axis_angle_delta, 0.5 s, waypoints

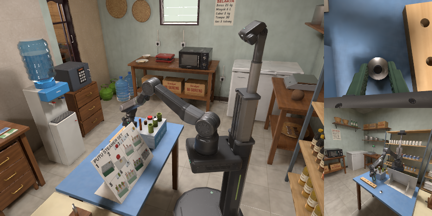R 598 -366 35, 18 35 -92, 90 -45 0, 32. Base. Camera 368 1012 998, -3 -88 -47, -100 6 -4

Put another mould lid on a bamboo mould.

position: 0.0 0.0 0.4; rotation: 0.17 0.13 0.98 0.2; gripper: 0.0
